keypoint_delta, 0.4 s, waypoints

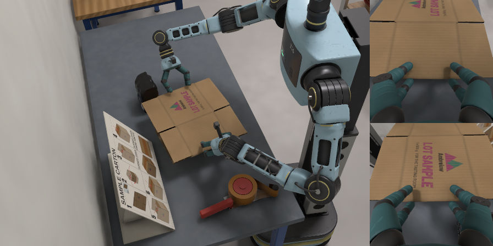R -123 1282 1266, 28 73 -62, -91 0 -41, 70, tips 19 -43 131, 19 43 131, -19 43 131, -19 -43 131. L 20 1290 951, -29 72 63, 91 0 41, 69, tips 19 43 131, 19 -43 131, -19 -45 131, -19 44 131. Base. Camera 2192, -6 77 63, 100 7 0

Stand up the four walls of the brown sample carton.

R525484500511441448498441458t500500500i500500500m500500500r500501501 L501483444505441541491441553t500500500i500500500m500506501r500495501 B501501500
